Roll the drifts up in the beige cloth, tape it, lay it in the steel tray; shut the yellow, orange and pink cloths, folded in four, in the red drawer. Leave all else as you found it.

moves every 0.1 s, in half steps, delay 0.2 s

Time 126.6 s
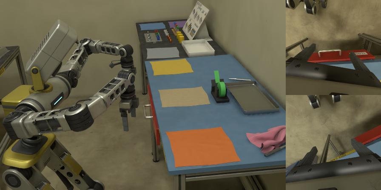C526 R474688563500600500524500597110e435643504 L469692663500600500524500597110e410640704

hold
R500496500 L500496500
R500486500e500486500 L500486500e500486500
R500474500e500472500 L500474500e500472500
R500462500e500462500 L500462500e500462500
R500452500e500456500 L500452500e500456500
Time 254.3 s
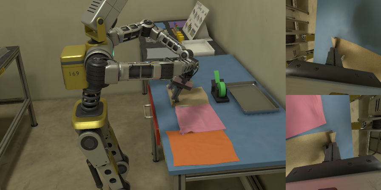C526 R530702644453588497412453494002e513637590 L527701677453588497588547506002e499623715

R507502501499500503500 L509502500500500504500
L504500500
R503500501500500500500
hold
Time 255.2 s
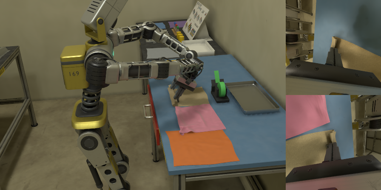C526 R532702644450587497414450494002e510638596 L530702677450587496586550506002e501624712

R502498499501500478500e526472452 L502500499502500477500e485476525
R500498500502500475510 L500500500501500473510
R502500499503500472500 L503500501502500471500
R503502501502500471511 L503502501502500471511
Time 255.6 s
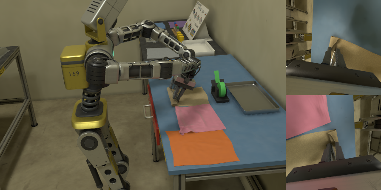C526 R532702644461592497408461494025e516633586 L530702677462592498592539506025e497620717

R503502501502500471500 L504500500503500472500
R503502501503500472511 L504502500503500472510
R506502499503500474500 L504502500501500473500
R504502500502500477505e505474491 L504502500500500476506e482490517
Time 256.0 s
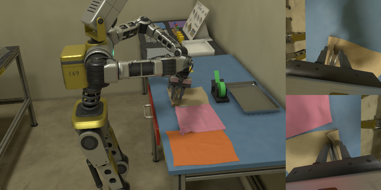C526 R533702644482598499402482493047e518628580 L531702678482598499598518507046e492617723

R504502500500500482500 L503502501500500482500
R503502501500500487500 L502502499500500487500
hold
R500500500
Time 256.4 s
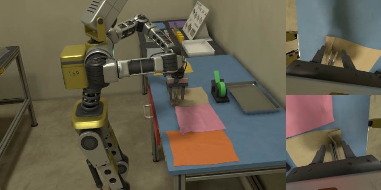C526 R534702644497600500400497493052e519624578 L531702678497600500600503507052e489616726

hold
hold
R499500503504500500500 L500502496497500499500
R500502504507500501500 L499504489493500499500
R499502507511500499500 L501506484489500501500
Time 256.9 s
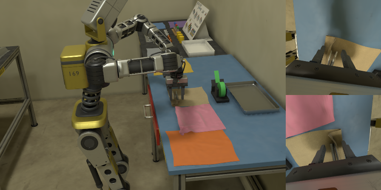C526 R534702644500600500400500493052e519624578 L531702677500600500600500507052e489616726

R500502509513500500500 L502506481487500500500
R503502507512500501500 L505504482488500499500
R510502507507500501500 L508502485491500500500
R513502505504500500500 L515502489
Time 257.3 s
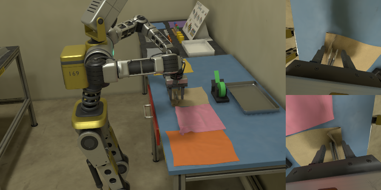C526 R534703646499600509400500493052e519625574 L532704674501600491600500507052e488618727

R516500506504500500500 L517502490497500499500
R516500506504500500500 L517500490496500500500
R516500506 L516500492
R517500503 L517500494497500499500
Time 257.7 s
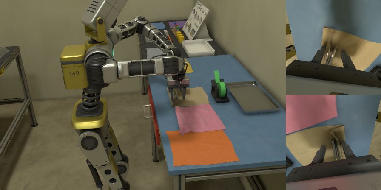C526 R536703647499599512400500493052e519626574 L534704672501599488600500507052e489619726

R517500503502500499500 L518500496
R517500503 L519500498
R518500500 L519500498
R516500501 L517500499
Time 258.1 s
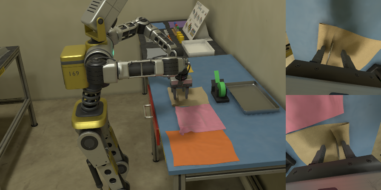C526 R540703648499599514400500493052e519628575 L539704670501599486600500507052e491620724

R514500502 L515500500e510494489
R512500501 L511500499e507498492
R509500500 L509500500e503498496
hold
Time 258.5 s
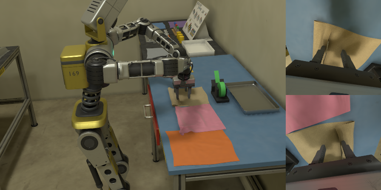C526 R543703648499599514400500493052e519628576 L542704670501599486600500507052e493620722

L502500499
hold
hold
R509490496503500501494 L507488506498500501494
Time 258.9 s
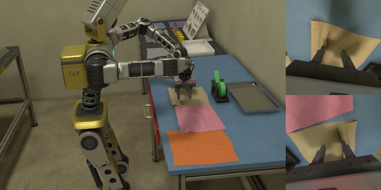C526 R544703648499599514400500493052e519629576 L543704670501599486600500507052e494619721

R518478492504500500486 L515474513496500500486
R525466488507500501500 L523460520493500499500
R526458485507500501493e504480476 L525454526491500500493
R528456480510500502500e504478467 L526454532488500499500
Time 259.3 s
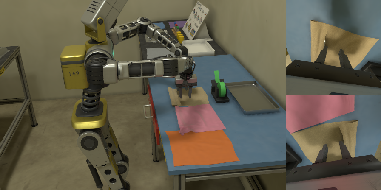C526 R547700647499599516400500493038e519627574 L545700672501599484600500507038e492619723

R526458479512500501497e505480464 L522458534488500499497
R521466484511500499500 L516466530491500500500
R515474489507500501500 L513474523493500499500
R507488492503500501500 L508488512
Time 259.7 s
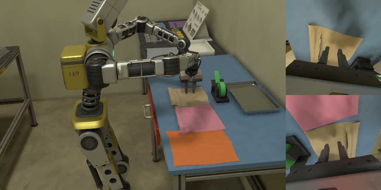C526 R552692644498597523400500493028e520624569 L549692678502597477600500507028e489618726

hold
R500500500 L500500500
hold
hold
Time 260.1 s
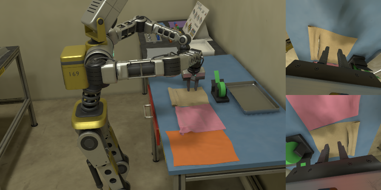C526 R554688642498597526400500493028e521623566 L551688681502597474600500507028e488618727

R496500500 L496500500 B502500500
R488500499 L488500499 B505500500
R484500499 L484502499 B508500500
R479502499 L479502499 B510500500
R475502498 L475500498 B513500500
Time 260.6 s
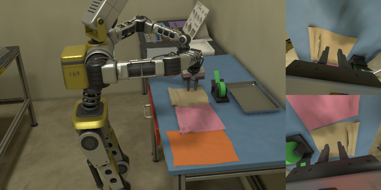C526 R553688642498597526400500493028e521623565 L551688681502597474600500507028e488617728

R472500497 L472500497 B514500500
R474500497 L473500499e485492511 B514500500
R475500498 L473500499 B513500500
R476500500 L477500498 B512500500
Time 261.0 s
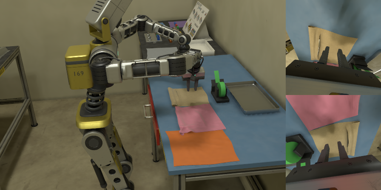C526 R554688642498597526400500493028e528621562 L551689681502597474600500507028e490617731

R481502498 L481502498 B509500500
R488500499 L488500499 B506500500
R493498499
hold
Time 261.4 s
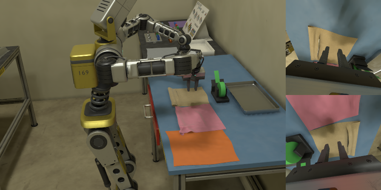C526 R554689642498597526400500493028e532621561 L551689681502597474600500507028e492616734

hold
hold
L500500500
hold
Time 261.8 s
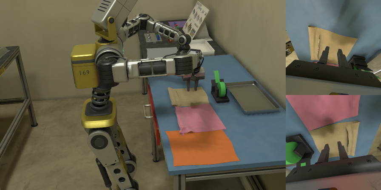C526 R554688642498597526400500493028e532621561 L551689681502597474600500507028e492616734

hold
R509506500 L509506500
R519514498 L521514501503500501500
R528520498497500499500 L530520503504500500500
R532524498496500500500 L537522505506500499500
R532524498 L537524505506500499500
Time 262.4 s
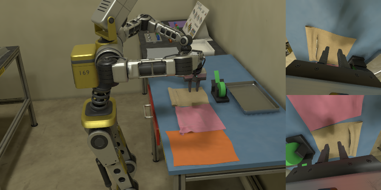C526 R557691642498597525400500493028e532623562 L555691681502597476600500507028e495617731

R534524497497500499500 L539524504504500500500
R535524499497500499500 L539526504504500500500
R535524499497500499500 L539524504506500499500
R534526497497500499500 L537524505506500499500
